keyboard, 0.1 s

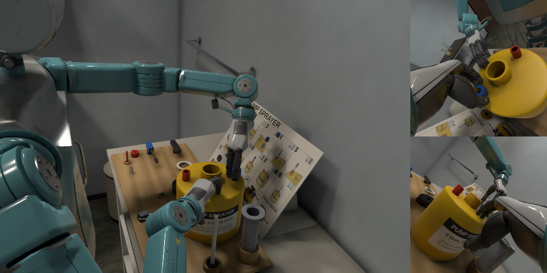R 32 547 664, 28 82 50, 39 -57 72, 70, tips 15 4 124, 24 89 125, 7 90 124. L 100 502 768, 0 100 0, 12 0 99, 37, tips 15 -21 124, 24 -73 125, 6 -73 125. Base. Camera 696, 2 47 88, 100 -5 0

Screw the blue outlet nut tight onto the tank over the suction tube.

R> x15 L> d1 q10 x1
